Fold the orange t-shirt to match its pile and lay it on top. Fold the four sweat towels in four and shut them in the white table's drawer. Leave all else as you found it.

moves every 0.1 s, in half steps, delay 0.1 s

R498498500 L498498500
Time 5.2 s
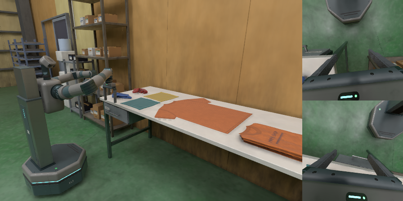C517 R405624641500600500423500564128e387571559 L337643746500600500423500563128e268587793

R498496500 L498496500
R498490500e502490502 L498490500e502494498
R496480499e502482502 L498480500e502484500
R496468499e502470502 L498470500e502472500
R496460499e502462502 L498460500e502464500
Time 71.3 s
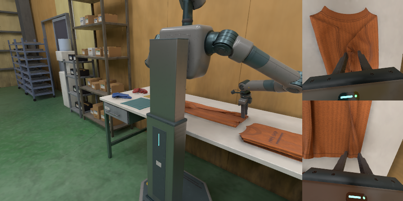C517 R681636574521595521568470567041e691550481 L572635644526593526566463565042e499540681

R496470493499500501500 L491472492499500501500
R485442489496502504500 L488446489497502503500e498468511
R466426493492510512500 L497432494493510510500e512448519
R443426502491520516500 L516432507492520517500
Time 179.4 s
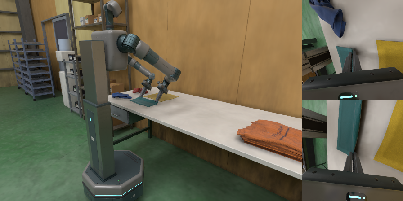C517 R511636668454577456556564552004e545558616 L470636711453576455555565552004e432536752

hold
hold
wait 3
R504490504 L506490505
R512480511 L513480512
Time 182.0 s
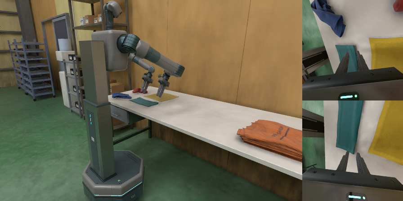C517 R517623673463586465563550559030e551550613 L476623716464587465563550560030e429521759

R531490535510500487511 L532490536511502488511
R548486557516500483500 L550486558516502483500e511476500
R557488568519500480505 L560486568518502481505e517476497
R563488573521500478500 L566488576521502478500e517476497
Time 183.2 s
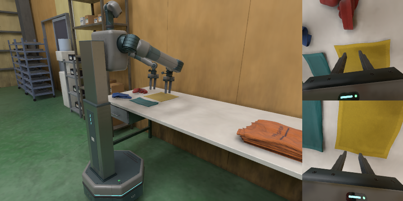C517 R543624704494600493574509567049e551542624 L504624748493600494574509566049e434515758

R519556521510502490500 L519558524
R507538507 L507540507
R500520500 L501518501503500497500
hold
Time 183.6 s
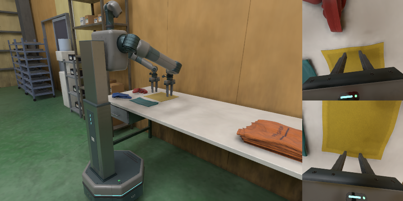C517 R548633709500600499575500566049e548546626 L509634754499600500575501566049e436522755

hold
hold
hold
hold
hold
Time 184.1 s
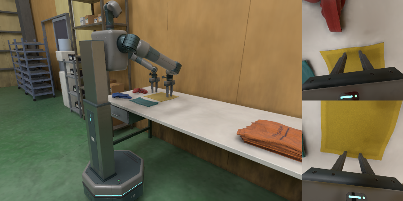C517 R548634709501600500575499566049e547546626 L509634754500600501575499566049e436522755

L499496499
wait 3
R500500497 L499500499
R500512497 L499512499
R500524497 L500524497
R499530499 L500530497
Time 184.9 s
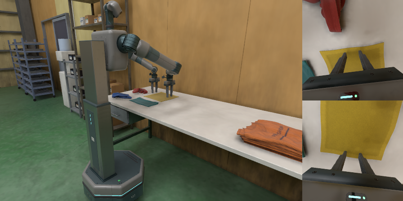C517 R548635709501600500575499566049e547546626 L509635754500600501575500566049e436522755

R497528500 L499526499
R496520499 L499510499
R497512497 L499496499
R497504497500500500497 L499494499500500500497
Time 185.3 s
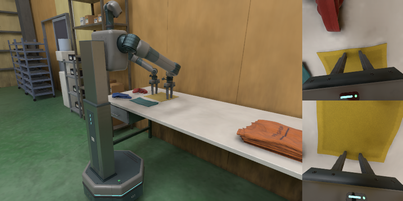C517 R548640709501600500575499566049e545549627 L509639754500600500575500566049e437526753

L499500499
R500502497 L499504499
L500506497
L500506497
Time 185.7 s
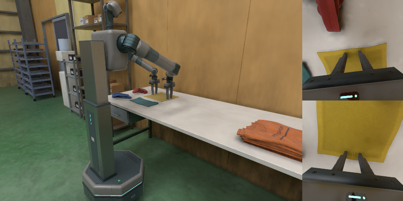C517 R548640709501600500575500566046e545549627 L509639754500600500575500566046e437526753

R500504497500500500494 L499506499500500500494
hold
hold
hold
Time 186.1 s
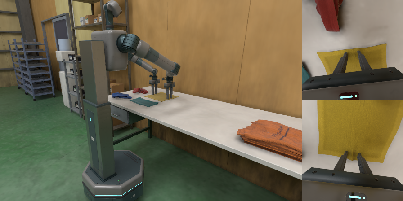C517 R548640709501600500575500566040e545549627 L509640754500600500575500566040e437527753

R499502499500500500493 L497504497500500500493
hold
R498504496500500500494 L497504497500500500494
hold
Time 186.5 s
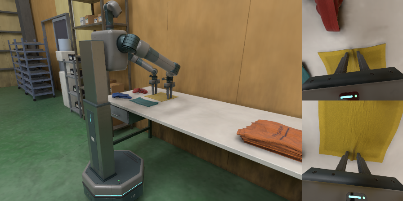C517 R548640709501600500575500566028e545549627 L509640754500600500575500566028e437527753

R498504496500500500493 L496504499500500500493
hold
R500502497500500500493 L496504499500500500493
hold
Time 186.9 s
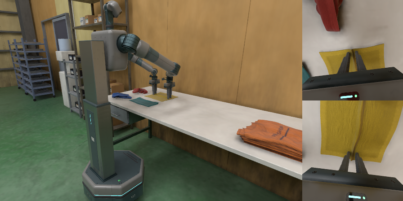C517 R548640709501600500575500566015e545549627 L509640754500600500575500566015e437527753

R500504497500500500494 L499504499500500500494
hold
R500504497500500500495 L499504499500500500495
R500504497500500500495
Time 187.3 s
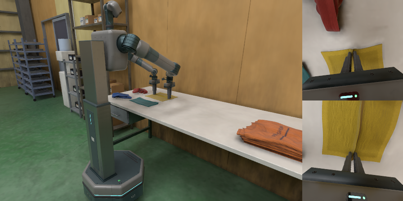C517 R548640709501600500575500566005e545549627 L509640754500600500575500566005e437527753

hold
R500502497
hold
R500504497500500500490
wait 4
R500498497 L496498499
R500490497 L497492497
R501474499 L496476496
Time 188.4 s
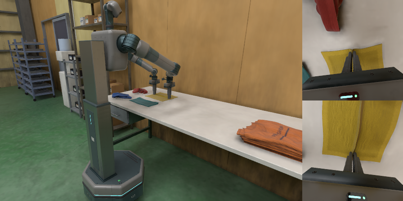C517 R548640709501600500575500566004e545549627 L509640754500600500575500566005e437527753

R501456499 L496458496
R500432497 L494434495
R497418492 L496418493
R500410489 L497410489e499444516
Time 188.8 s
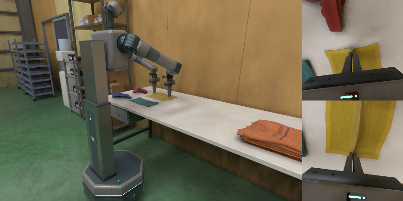C517 R548632709501600500575499566004e548546626 L509632753500600500575499566005e435523755

R498410484499500501500 L500408486499500501500
R499410480497500503500 L499410480499500504500
R501412473496500504500 L501412473496500504500
R502414463495500506500 L500414462495500506500
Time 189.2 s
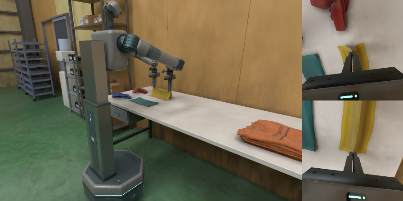C517 R548617707500600500575500566004e553539623 L509617751500600500575500566005e433512759

R503422453493500507500 L500420453495500506500
R503438439493500507500 L501438438493500507500
R503456424492500509500 L503456424493498507500e532476484
R505472414492498509500 L505472414492498509500
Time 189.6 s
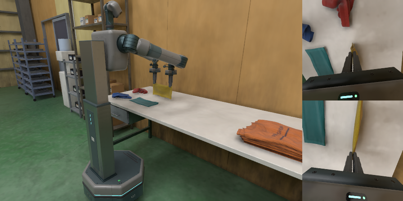C517 R549605699497600497575505566004e558533617 L509605743497600497575505566005e433505759

R506480409492498509500 L504480408495498509500
R507486408493498507500 L503486407493498507500
R506488409493498507500 L503488407493498507500
R505488411493498507500 L502490408493498507500
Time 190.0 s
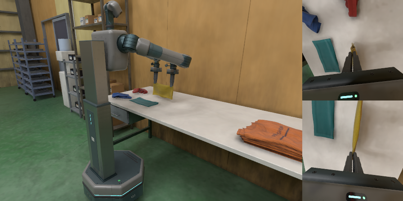C517 R550601684492599493574510566004e563531605 L511602728492599493574511567005e439502756

R503490409493498507500 L500492407493498507500
R503492409493498507500 L500492407495498506500e543504469
R502492408493498507500 L497492407495498506500e539502471
R500492409493498507500 L497492407495498506500e542504468
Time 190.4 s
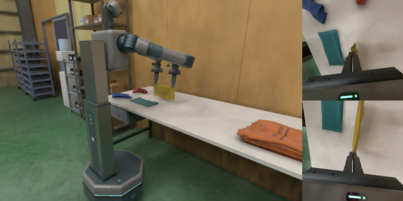C517 R551600666488599489573516567004e566530589 L511600710488599489572516567005e447503750

R500494409493498507500 L496494408493498507500e539508468
R497496410493498507500 L495496407493498507500
R495496410493498507500 L492496407493500507500
R490496408493498507500 L489498407495500506500
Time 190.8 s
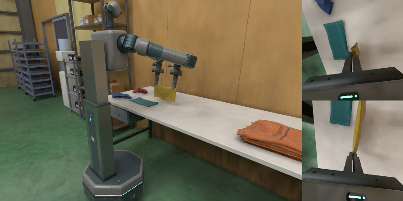C517 R552599651484598486571521567004e567528576 L511600694484598486571521567005e453504745

R489496410492500506500 L488498408495500506500
R488498408492500506500 L485498408495500506500
R486498410492500506500 L483498410492500506500e533512465
R483498410493500507500 L483498410492500506500
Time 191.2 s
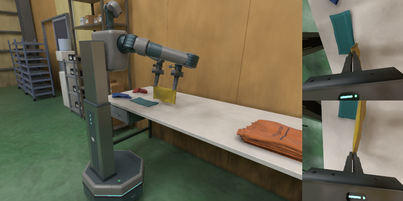C517 R551599637482597483570525566004e567527566 L509600680481597483570525566005e458505741

R482498409495500506500 L482500411
R480498410495500506500 L479500409495500506500
R479498409495500506500 L478500410495500506500
R476500409493500507500 L476500409493500507500
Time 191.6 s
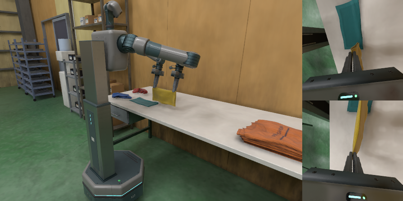C517 R548599622479596480569529566004e565525553 L507600665478595480569530566005e463507735

R475500410493500507500 L475500410495500506500
R472500410493500507500 L472500413495500506500e529516458
R471500412492500506500 L469500413495500506500e526512461
R466498413493500507500 L466500413493500507500e526518458
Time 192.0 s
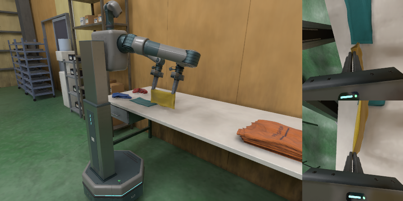C517 R544600607475594477568534565004e561522540 L503600650475594477568534565005e468510728

R464500413493500507500 L464502413492500506500e522522463
R459504415493500507500 L458506416492500506500e520528461
R458510419492500509500 L457512421493498507500e516530466
R458514430492500506500 L458514430493500507500e513530469
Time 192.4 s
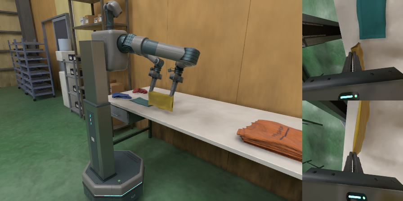C517 R538601592471592473567539563004e557518529 L497601635471592473567539563005e472512721

R466514446493500507500 L466514446493500507500
R476510467 L476508467
hold
hold
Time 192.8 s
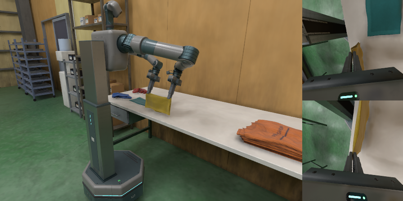C517 R533603583468590470565543562004e554516523 L492604626468590470565543562005e474517717

hold
hold
hold
hold
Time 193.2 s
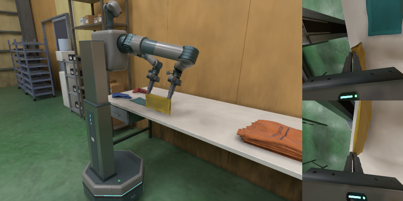C517 R533603583468590470565544562004e554516523 L492604626468590470565544562005e474517717

R497496500 L496500502
hold
hold
hold
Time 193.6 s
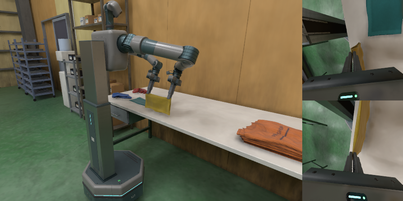C517 R533603583468590470565544562004e554516522 L492604626468590470565544562005e474517717

R503504508497500500500 L505502510499500501500
R512512517496498502500 L513510518497500503500
R521522525494498503500 L523518528496498504500
R526528530494500503500 L528526532
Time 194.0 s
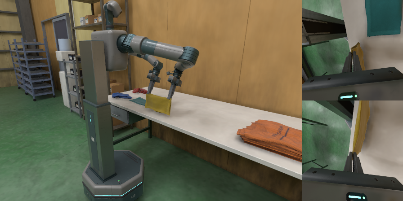C517 R535605585467589469565545562004e555518526 L494605628467589469565545561005e473519718

R529532530496500502500 L528532532497500503500
R528534529496500502500 L528534529497500503500
R526536528 L526536528
R526538528499500501500 L526538528499500501500
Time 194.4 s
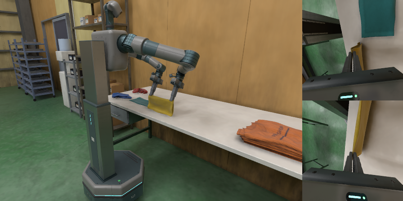C517 R540610590466588467564548560004e557522531 L499610633465588467563548561005e472523718

R526538528499500501500 L526540528497500500500
R528540526499500501500 L526540528e500524489
R528540526 L526540528499500501500
R526538528499500501500 L526538528499500501500
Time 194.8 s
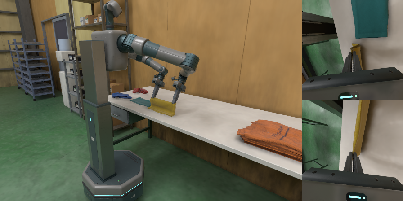C517 R545617594465587466563549560004e559527538 L504617638465587466563549560005e471528717

R526538528496500502500 L525538526497500503500
R526538528494500503500 L525538526496500504500
R526538528493500504500 L526538528495500506500
R526536528495498506500e507526559 L526538528495500506500
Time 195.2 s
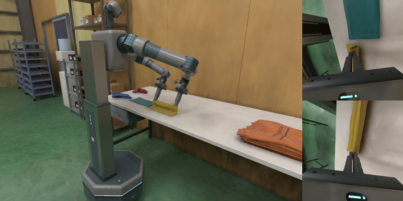C517 R550624599463586464563552559004e560533545 L509624642462586464562552559005e471533714

R526536528495498506500 L526538528495500506500
R526534528495500506500 L526536528495500506500
R528534529495500506500 L528536529495500506500
R528532529496500504500 L528532529496500504500
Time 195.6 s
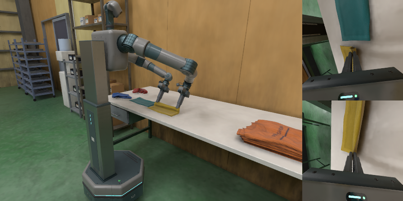C517 R554631604460583461560556557004e561537555 L514631647459583461560556557005e471539708

R526526528496500502500 L525528526497500503500
R522520521496500502500 L520520522499500501500
R512510514
L503504506
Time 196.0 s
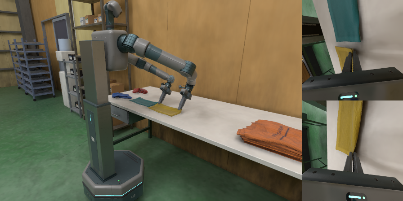C517 R559636608458581459559559555004e561541564 L518636651457581459558559556005e473544699

hold
L496498502
hold
hold
hold
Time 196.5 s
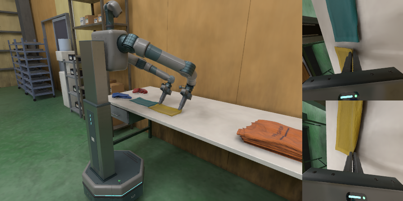C517 R560636609458581459559559555004e561542566 L519636652457581460558559556005e473544698

hold
L496496502
hold
hold
R499498499500500500514 L494496500499500499513
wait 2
L497498500500500500500
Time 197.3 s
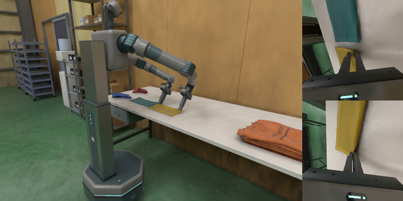C517 R560636609458581459559559555004e561542565 L519636652458581459559559556018e473544699

hold
hold
hold
hold
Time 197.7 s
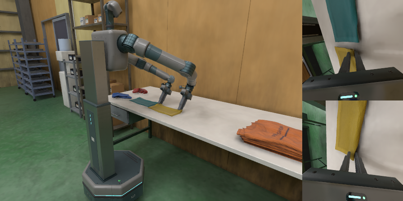C517 R560636609458581459559559555018e561542565 L519636652457581459559559556018e473544698

R502490507 L500490506
R509482511 L506482508
R513472515 L510470512
R515466517501500499503 L512464514501500499504
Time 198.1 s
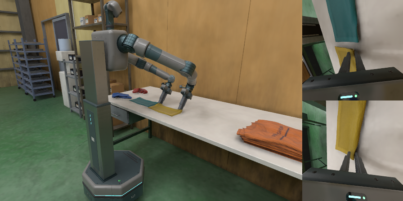C517 R561635610458581459559559555018e561541566 L520635653457581459559559556018e473544699

R512460514507500493500 L510460512507500493500
R509458511512500487508 L507458513512500487508e504454545
R506460505518500481500 L503458508518500481500e500442558
R502462504521500478503 L500462506521500478503
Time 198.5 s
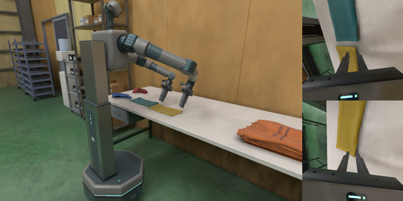C517 R563628612463585464562552559027e563537562 L522628655462586465562552559027e474536706

R500468503521500478500 L499468501519500480500
R500474503518500481500 L499476501516500483500
R499484501 L497484500
hold
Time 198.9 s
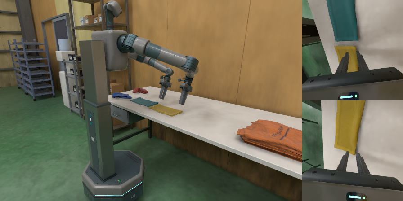C517 R564624612472592473567539563030e563533554 L522624656471592473567539564030e473529712

L497496500500500497500
hold
hold
hold
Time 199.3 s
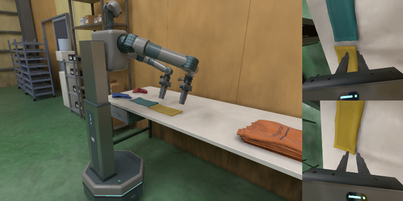C517 R564623613473593474567538564030e562532552 L522623656473593474567537564030e473527714

R493484519505500494503 L478484518504500496504
R491470538510500490508 L457470539508500491509e479458560
R488454560514500485500 L434456561514500485500e464432590
R485446571515500484504 L417450573515500484503e453422599
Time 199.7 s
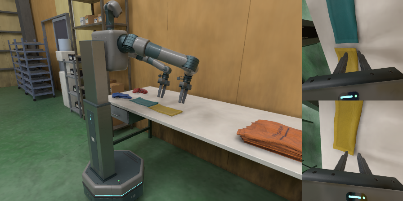C517 R563621616476594477569533565038e563531552 L519620659476594477568533565039e471525718

R484446575518500484500 L409450579515500484500
R485450577517500485500 L406452582514500485500
R485456577515500487500 L403460582514500488500
R484460578512500487500 L403468582514500488500e427444580
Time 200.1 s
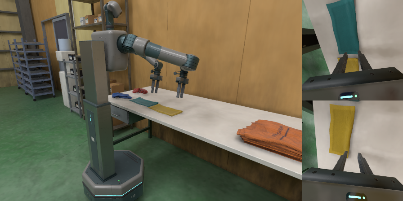C517 R561612629485598486571520567042e564529554 L504612673486598486571520568042e462511736

R484464578511500488500 L401478585511500491500e424450574
R484468575510500490500e509498552 L399484583508500491503
R484474573510500490500e507500554 L396488584508500491500
R485474571510500490500 L398488582508500491500
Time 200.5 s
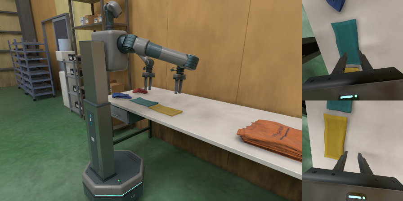C517 R559606644493599493572510568042e566529564 L486609689493599493572510569045e445500752

R484478570508500491500 L396490581508502494500
R482478568507500493500 L396492581508502494500
R483480567507500493500 L393494581507500496500
R485482566505500494500 L395494579505500494500
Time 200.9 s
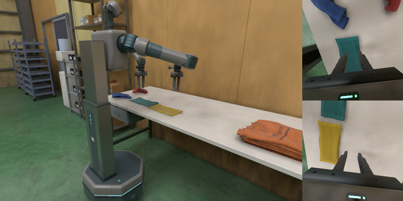C517 R557603654497600497572505569042e566529571 L471607701497600497573504569045e431497761

R483486564505500494500 L393496578504500496500e354510552
R485488563504500496500 L396496575e347520543
R486492553 L406498568503500500500e351534532
R487494543 L424498554503500500500e375524522
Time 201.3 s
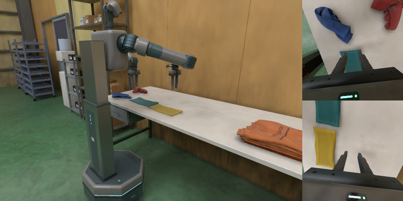C517 R554601665500600500573501569042e566530580 L453607714500600499573501569045e407498770

R494496524 L451498534
R497498511
hold
hold
